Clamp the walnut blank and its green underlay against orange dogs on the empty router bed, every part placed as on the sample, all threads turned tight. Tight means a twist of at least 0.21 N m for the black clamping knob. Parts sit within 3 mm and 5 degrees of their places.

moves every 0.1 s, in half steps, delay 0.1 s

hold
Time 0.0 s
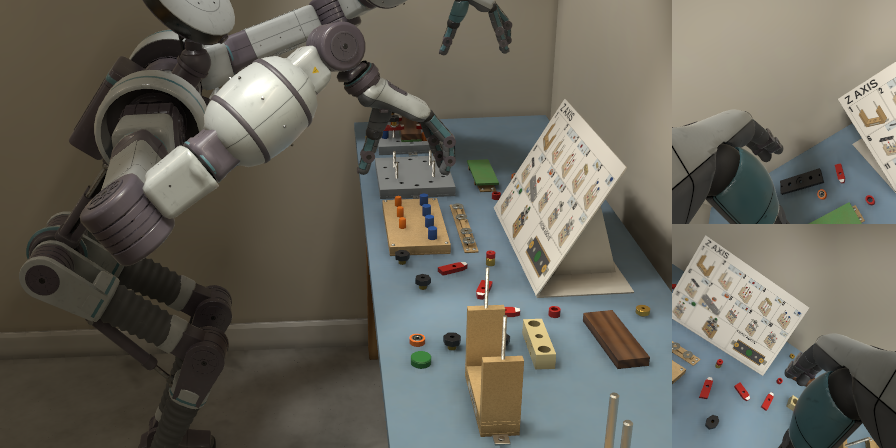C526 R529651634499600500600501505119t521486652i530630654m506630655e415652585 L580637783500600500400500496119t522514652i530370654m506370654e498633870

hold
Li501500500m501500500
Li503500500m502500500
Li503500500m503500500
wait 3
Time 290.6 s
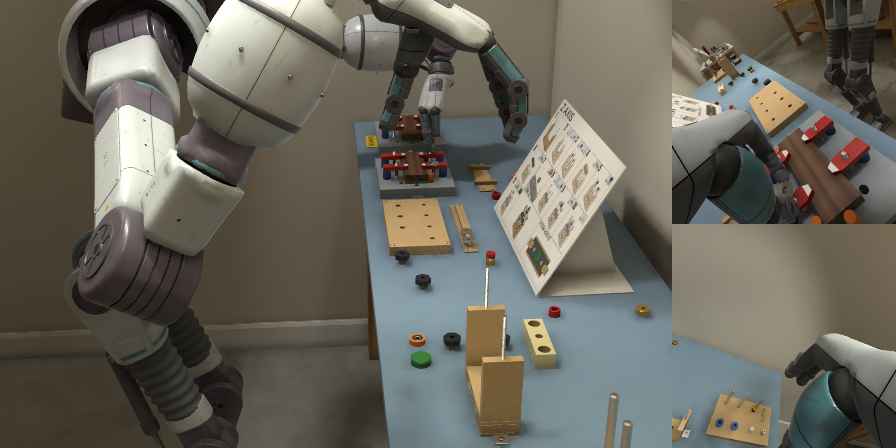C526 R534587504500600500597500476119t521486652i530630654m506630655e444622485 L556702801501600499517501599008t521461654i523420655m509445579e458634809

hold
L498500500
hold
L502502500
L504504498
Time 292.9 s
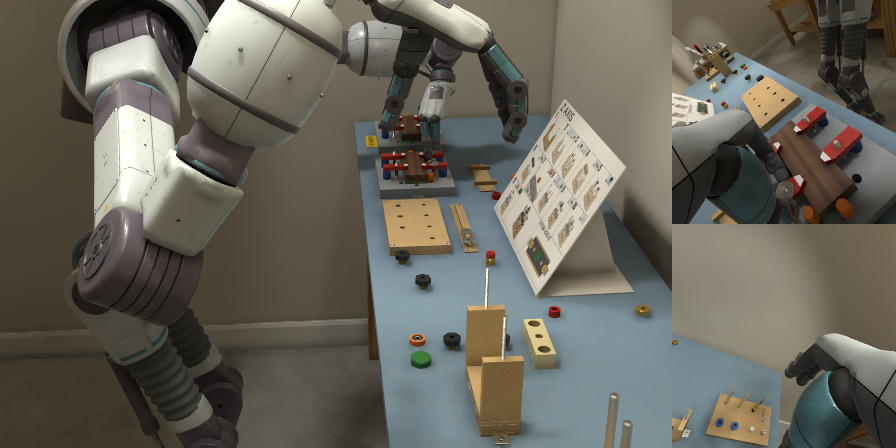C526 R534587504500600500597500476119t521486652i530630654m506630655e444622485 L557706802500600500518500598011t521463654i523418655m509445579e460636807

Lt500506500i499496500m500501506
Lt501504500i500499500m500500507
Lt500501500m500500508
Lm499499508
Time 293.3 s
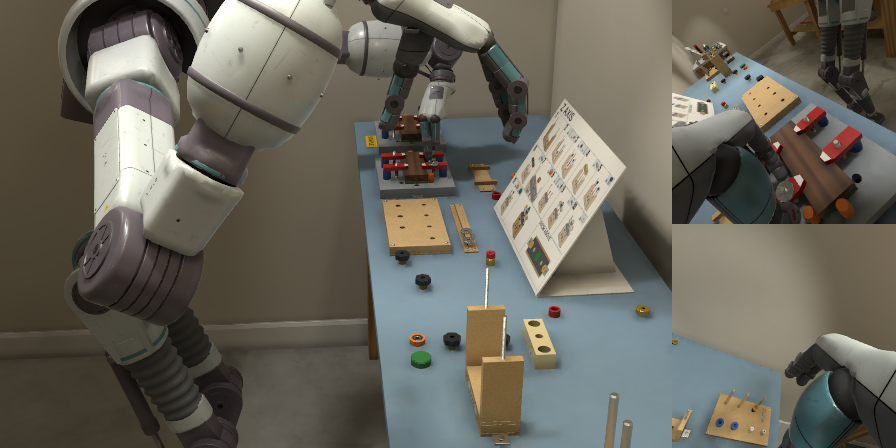C526 R534587504500600500597500476119t521486652i530630654m506630655e444622485 L557706802500600500518500598017t521468654i523415655m509446586e460636807

L500498500
L500492500
L500476498m500500502
L501466490500496500500
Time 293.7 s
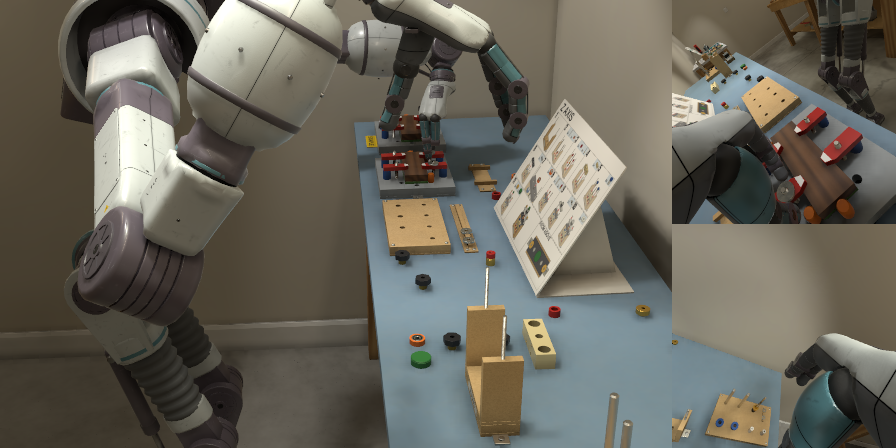C526 R534587504500600500597500476119t521486652i530630654m506630655e444622485 L557704801500600500518500598017t521468654i523415655m508446592e459635808

L502466474500488500500
L504476454500480500500e479486514
L509482429500468500500
L513488409498460500500
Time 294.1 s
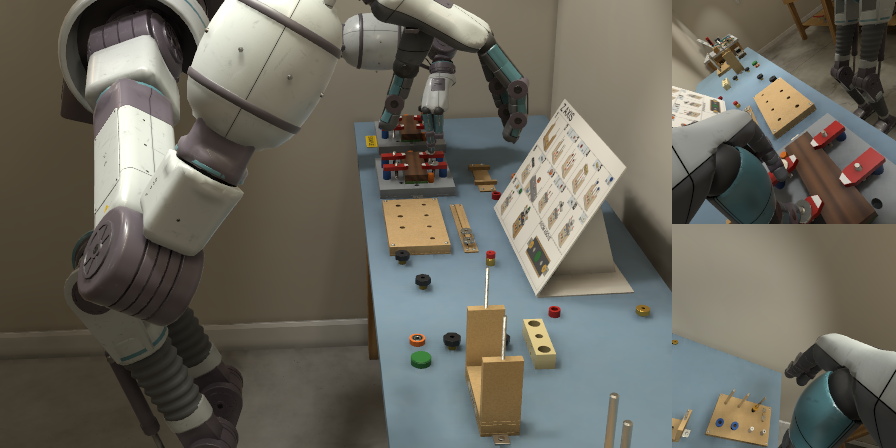C526 R534587504500600500597500476119t521486652i530630654m506630655e444622485 L558698792500600501504499600017t521468654i523415655m508446593e455633811

L512494397498454500500
L514496395498452498500
L513500391498452498500
L513502391498452498500e477496508
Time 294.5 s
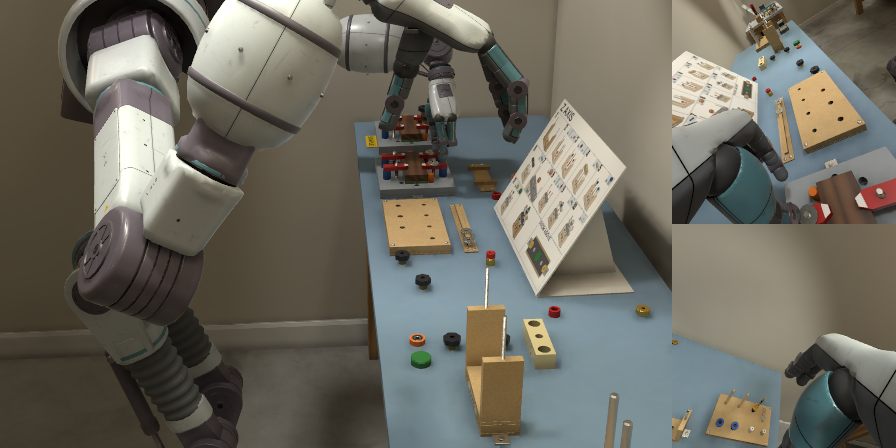C526 R534587504500600500597500476119t521486652i530630654m506630655e444622485 L561697771499600501471499596017t521468654i523415655m508446593e449633812

L513504391498452498500
L514506393498452498500
L515512391498452498500
L515514391500452498500
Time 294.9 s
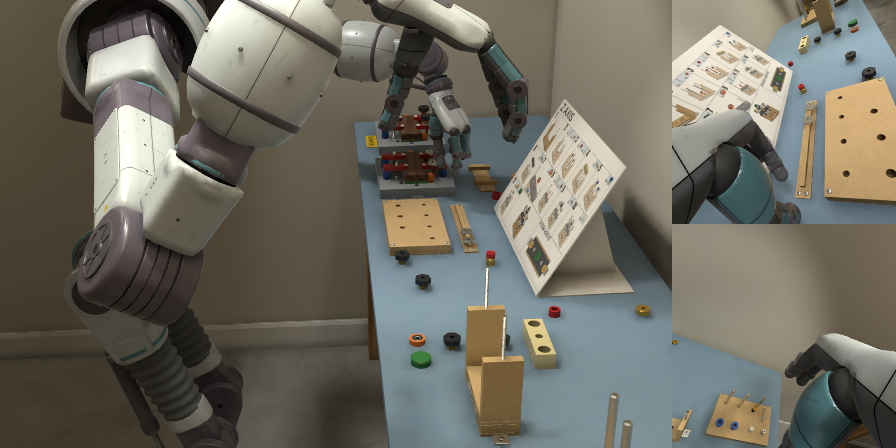C526 R534587504500600500597500476119t521486652i530630654m506630655e444622485 L564699749499600500441499581017t521468654i523415655m508446593e448635812

L515516391500452498500
L513518391500452498500
L513522391500454498500
L514524395500456496500
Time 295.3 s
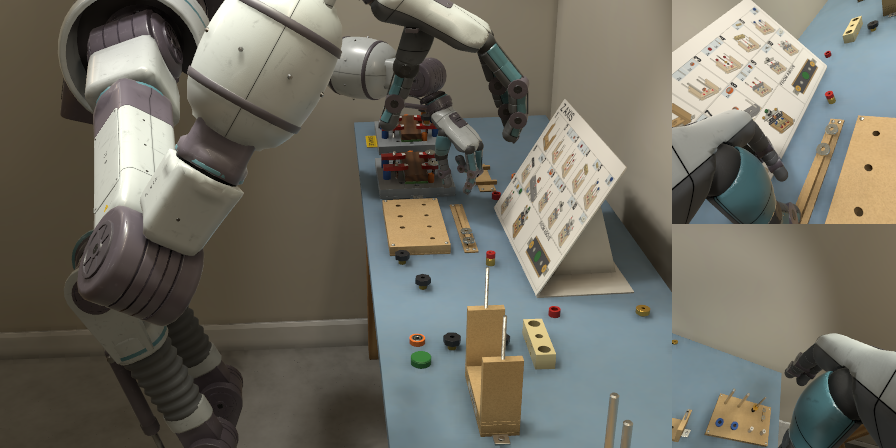C526 R534587504500600500597500476119t521486652i530630654m506630655e444622485 L567702727498600500418499557017t521468654i523415655m508446593e452645805

L513526403500458496500
L510526419500464498500
L508524440500472498500
L505516464502482498500
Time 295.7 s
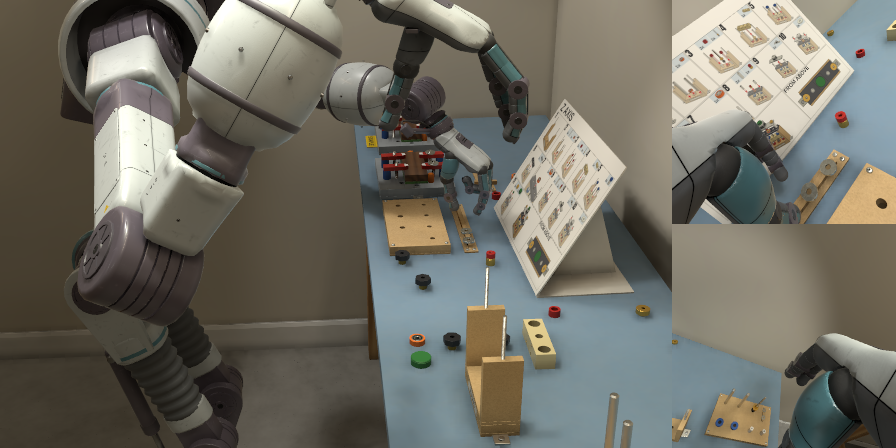C526 R534587504500600500597500476119t521486652i530630654m506630655e444622485 L569707710499600499406500534017t521468654i523415655m508446593e457660794

L502508484
hold
L500502500
hold
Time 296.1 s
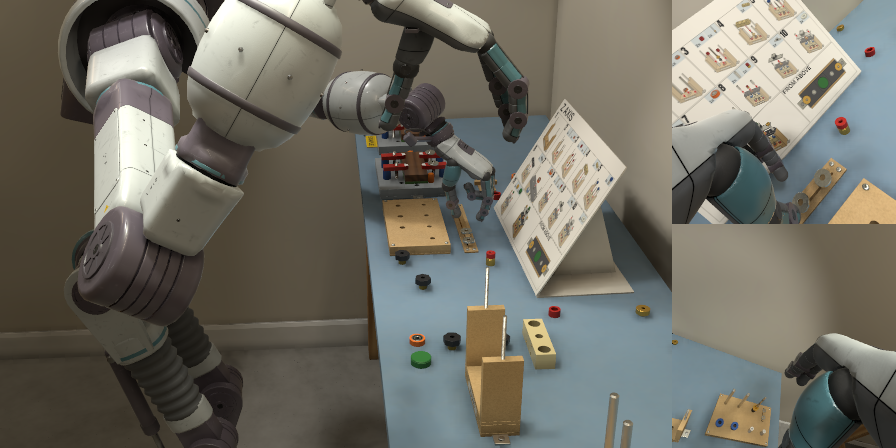C526 R534587504500600500597500476119t521486652i530630654m506630655e444622485 L569708708500600500405500531017t521468654i523415655m508446593e458662792

hold
L498514498
L496526498
L494534497
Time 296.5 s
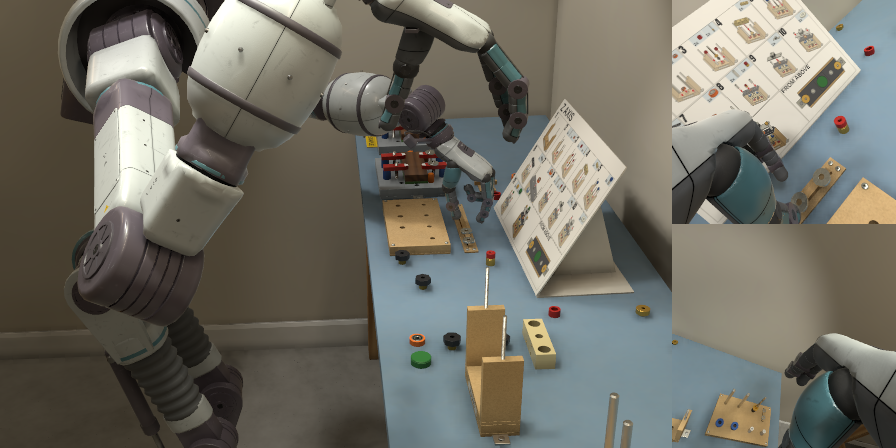C526 R534587504500600500597500476119t521486652i530630654m506630655e444622485 L569711708500600500405500531017t521468654i523415655m508446593e457663791

L498530498
L500524500
L500516500
L500508500
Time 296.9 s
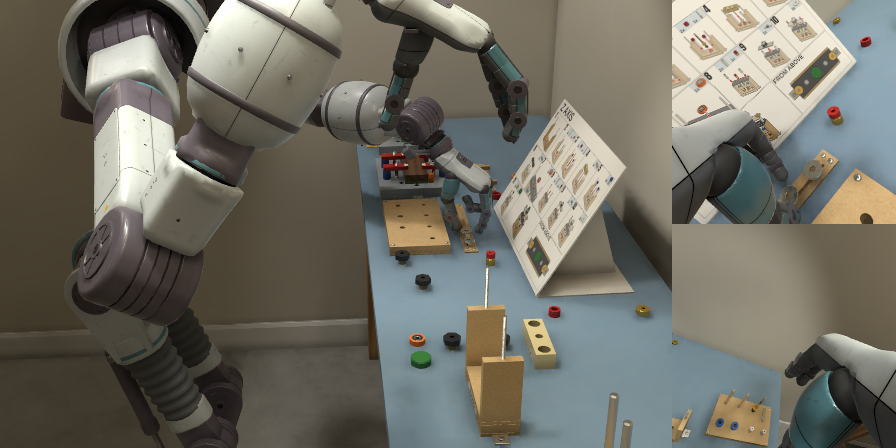C526 R534587504500600500597500476119t521486652i530630654m506630655e444622485 L569716708500600500405500531017t521468654i523415655m508446593e456665790

hold
hold
L500500502
L500504502
L500508500
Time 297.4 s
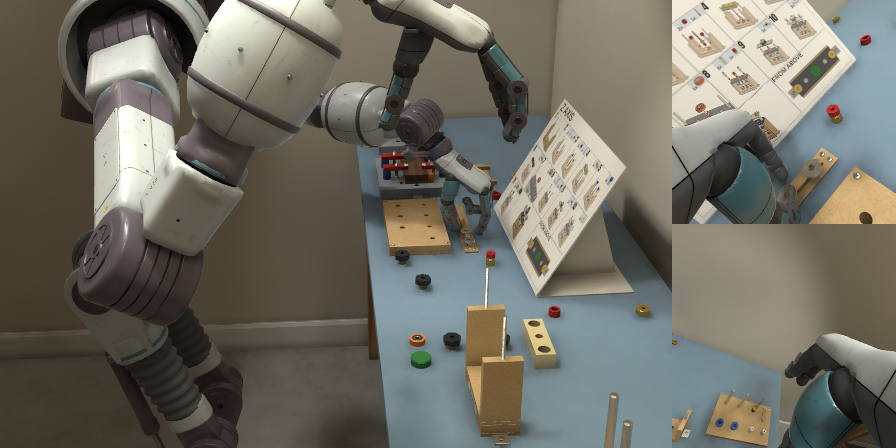C526 R534587504500600500597500476119t521486652i530630654m506630655e444622485 L569717708500600500405500531017t521468654i523415655m508446593e456665790

L500510498
L500508500
L500508500
L500500500
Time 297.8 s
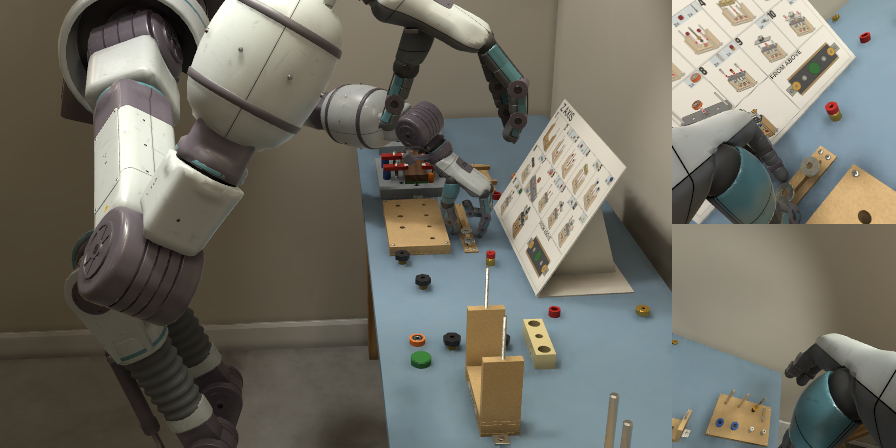C526 R534587504500600500597500476119t521486652i530630654m506630655e444622485 L569718708500600500405500531017t521468654i523416655m508446593e456666790

Li499501499
hold
hold
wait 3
L500502500
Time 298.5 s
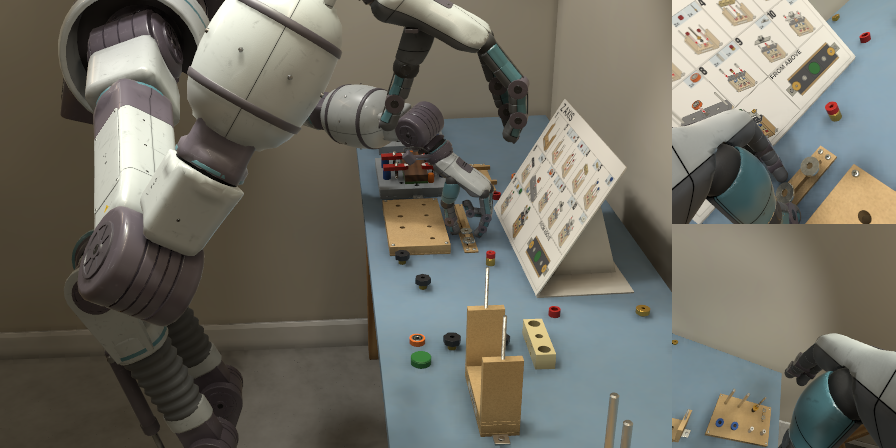C526 R534587504500600500597500476119t521486652i530630654m506630655e444622485 L569718708500600500405500531016t521468654i523417654m508446593e456666790

L498506500
L498510500
L500500500i500499501
hold
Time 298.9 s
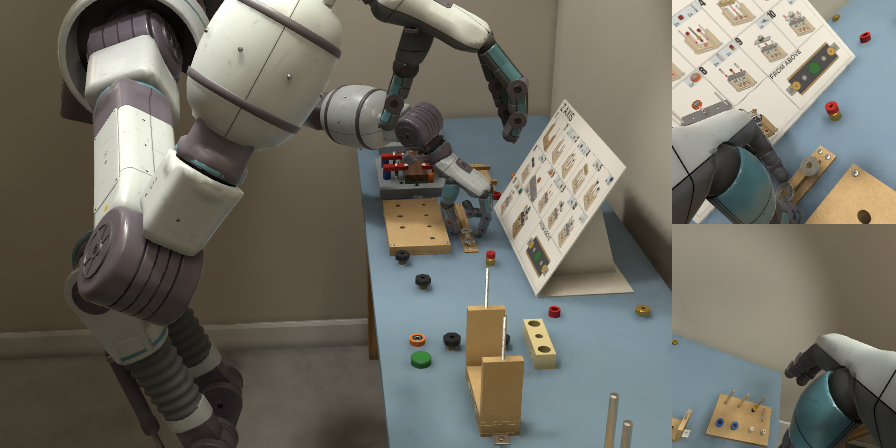C526 R534587504500600500597500476119t521486652i530630654m506630655e444622485 L569718708500600500405500531016t521468654i523416655m508446593e456666790

Lt500500499
hold
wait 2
L498500500t500499501i500503500
L498498500t500496501i500506500
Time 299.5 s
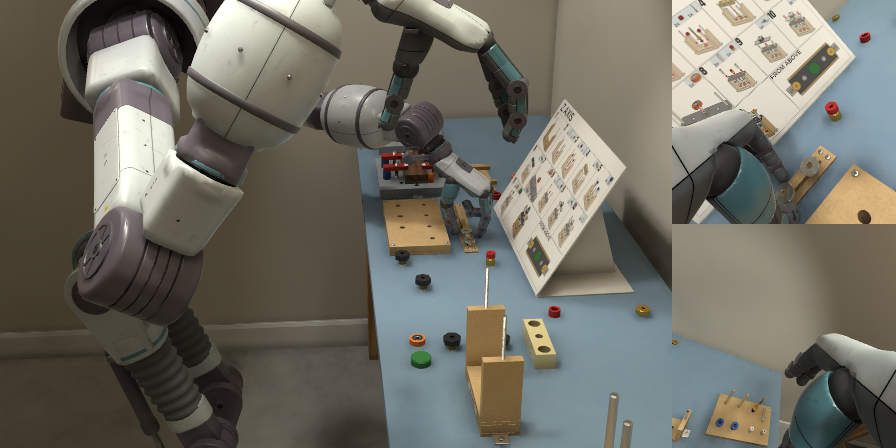C526 R534587504500600500597500476119t521486652i530630654m506630655e444622485 L569718708500600500405500531016t521468653i523417655m508446593e456666790

Lt500496500i500507499
Lt500494500i501507500
Lt500498499i500502499
Lt501495499i501505499m500500499
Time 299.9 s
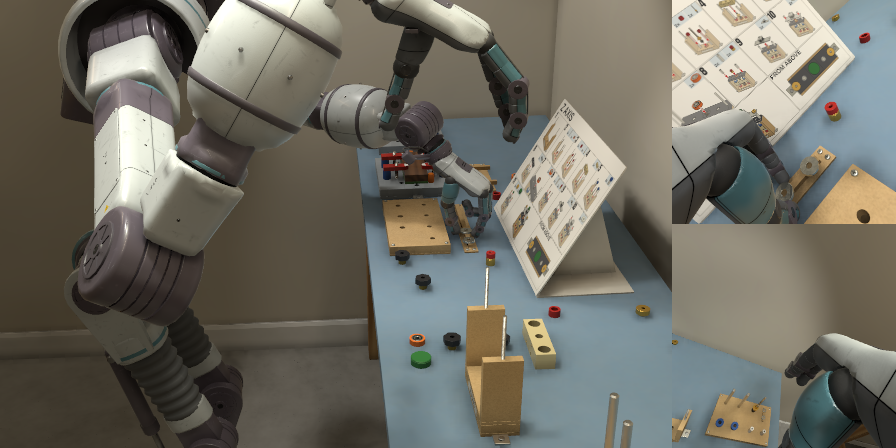C526 R534587504500600500597500476119t521486652i530630654m506630655e444622485 L569718708500600500405500531010t521464654i523422656m508446593e456666790

Lt501492498i501508498m500501496
Li501507498
Lt501492498i501508498m500500496
Lm500500496
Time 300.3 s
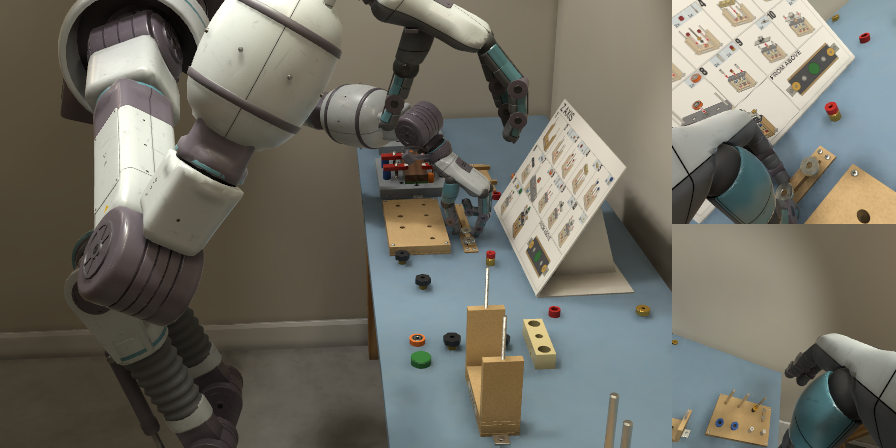C526 R534587504500600500597500476119t521486652i530630654m506630655e444622485 L569718708500600500405500531009t521464653i523423655m508446589e456666790

Lm500500496
hold
Lm500500496
hold
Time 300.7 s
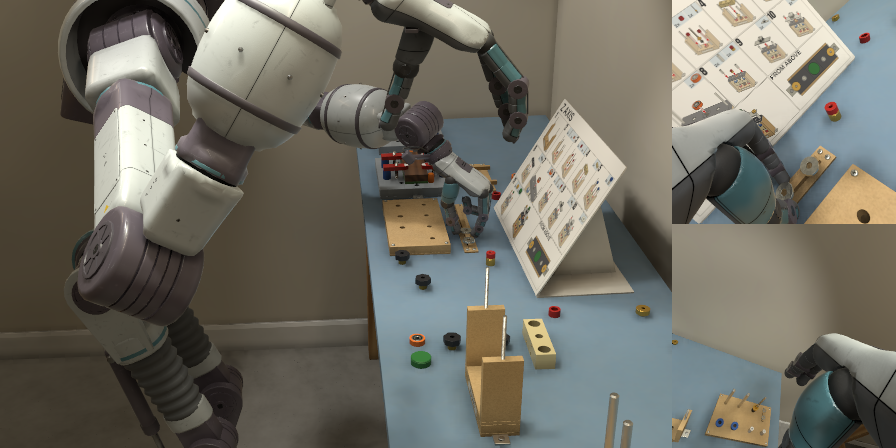C526 R534587504500600500597500476119t521486652i530630654m506630655e444622485 L569718708500600500405500531009t521464653i523423655m509446585e456666790

L500498500m500500496
L500484502
L497470508500504500500m500499497
L490462525500510500500
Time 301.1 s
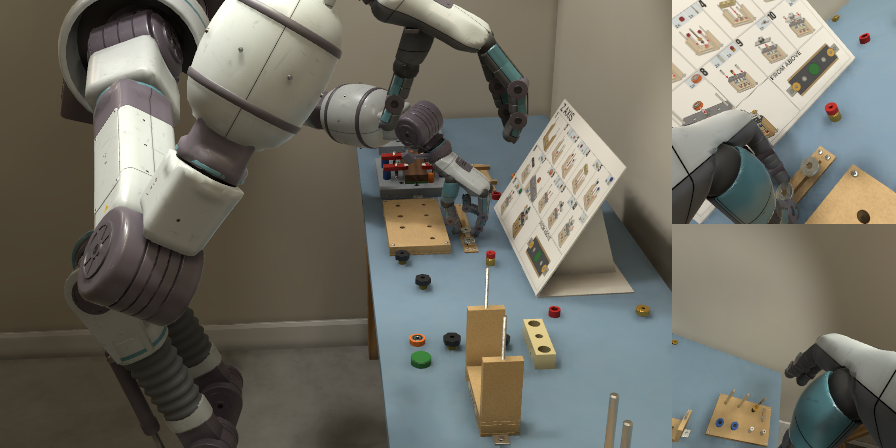C526 R534587504500600500597500476119t521486652i530630654m506630655e444622485 L569716708500600500405500531009t521464653i523423655m509446580e456664791

L480464544500516500500
L469464567498526500500
L462466583498532502500
L459470592498536502500
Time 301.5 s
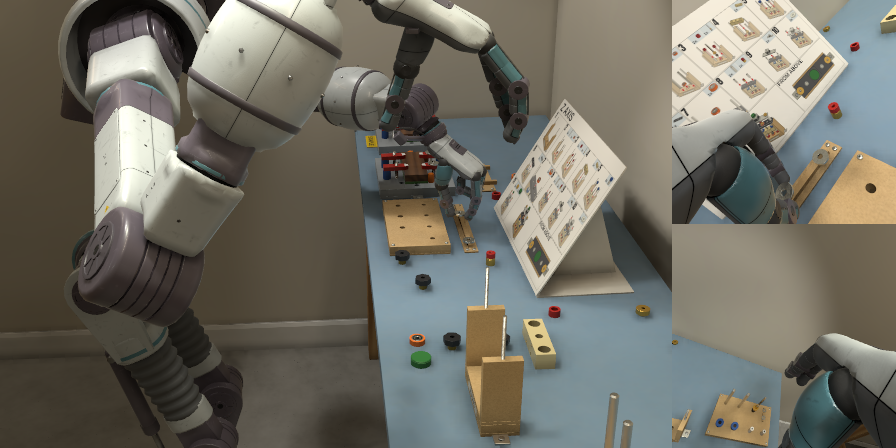C526 R534587504500600500597500476119t521486652i530630654m506630655e444622485 L564708718501600500411500545010t521463653i523423655m509445579e450650803

L457474592498536502500
L457476596500536502500
L457478596500538502500
L457482596498538502500
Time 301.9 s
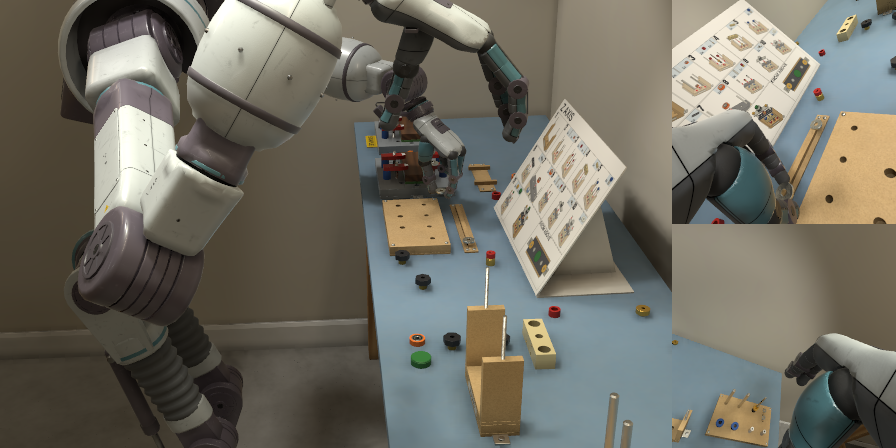C526 R534587504500600500597500476119t521486652i530630654m506630655e444622485 L555703737501600501425500566010t521463653i523423655m509445579e440630815

L457488596498538502500
L456490598498538502500
L456492598498538502500
L454496598500538502500
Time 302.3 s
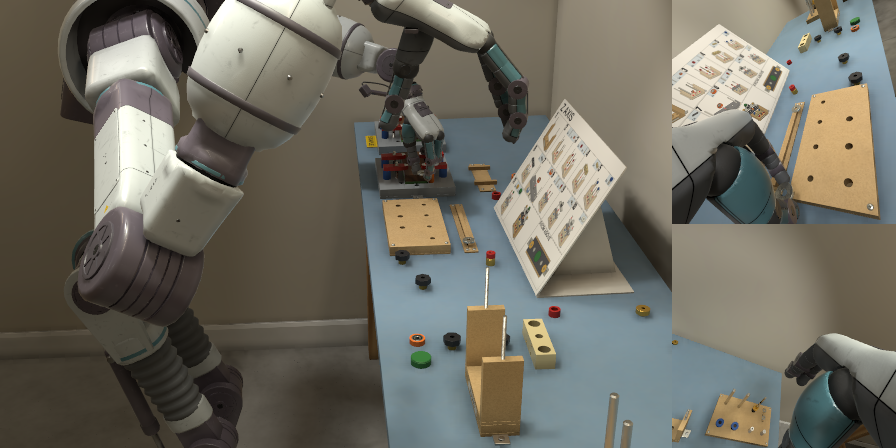C526 R534587504500600500597500476119t521486652i530630654m506630655e444622485 L546700756501600500445501584009t521463653i523423655m509445579e433615821

L457500594500538502500
L460502585500534502500
L467502571500528502500
L475510554500522502500
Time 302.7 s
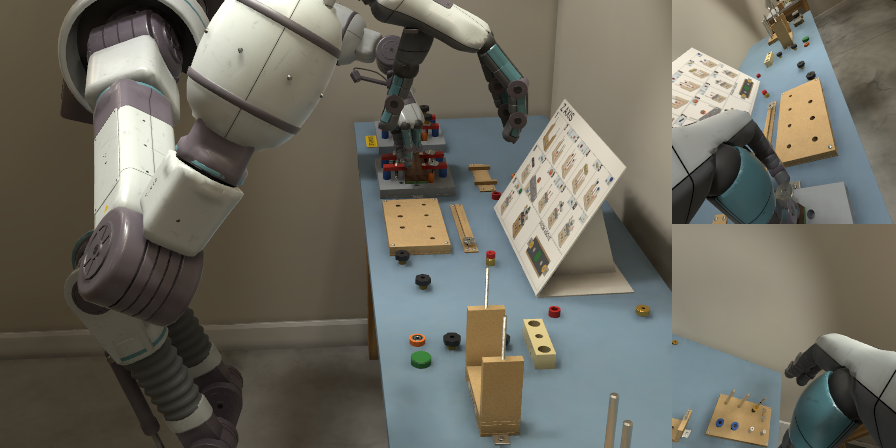C526 R534587504500600500597500476119t521486652i530630654m506630655e444622485 L537700774501600500467501595009t521463653i523423655m509445579e429607822

L482516536500516502500
L490516519
hold
hold
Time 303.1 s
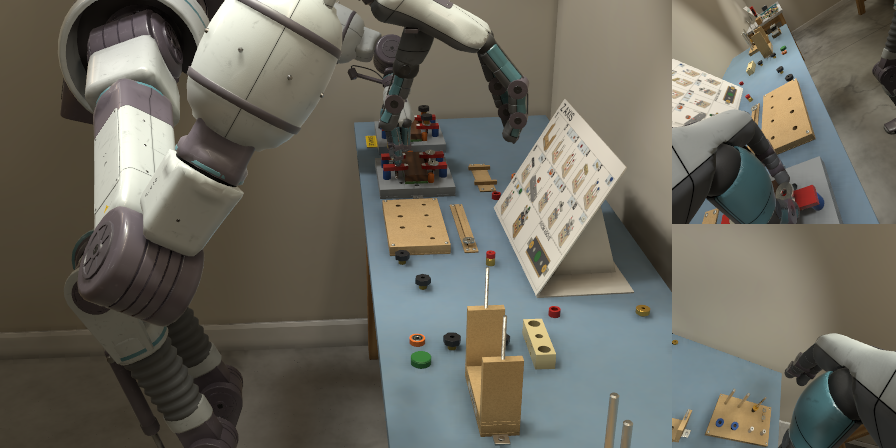C526 R534587504500600500597500476119t521486652i530630654m506630655e444622485 L534702781501600499476501597009t521463653i523423655m509445579e429608822

hold
L500500500
L500502500
L502506502
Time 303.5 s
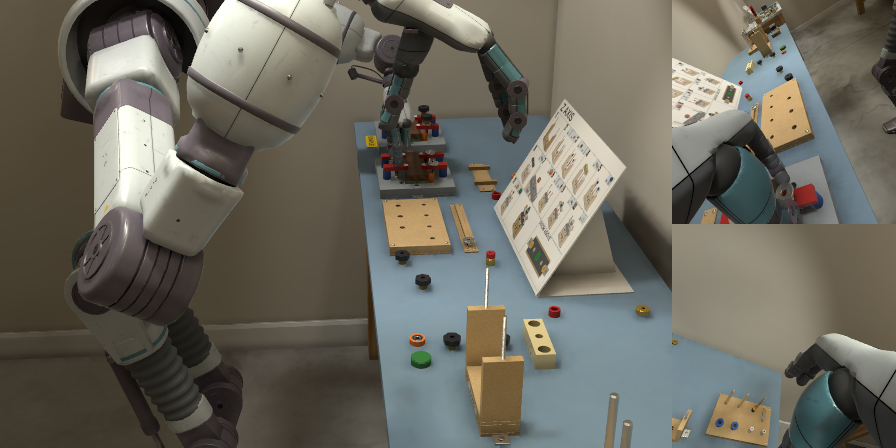C526 R534587504500600500597500476119t521486652i530630654m506630655e444622485 L534702781500600500476500597009t521463653i523423655m509445579e429608822

L502510500
L500512500
L500512500
L500512500
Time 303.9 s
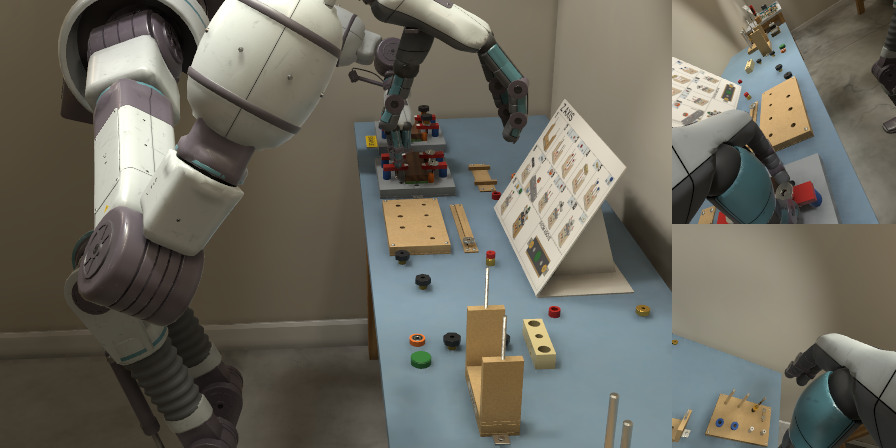C526 R534587504500600500597500476119t521486652i530630654m506630655e444622485 L534704781500600500476500597009t521463653i523423655m509445579e429610822

L500512500
L500510500
hold
hold
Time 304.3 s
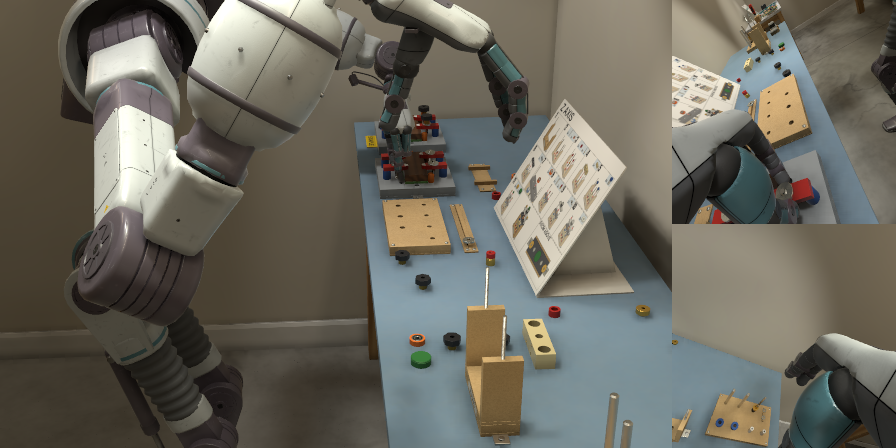C526 R534587504500600500597500476119t521486652i530630654m506630655e444622485 L534706781500600500476500597009t521463653i523423655m509445579e430611822

hold
Lt501496499i501504499
Lt500499500i500501500
Lt500501500i500499500
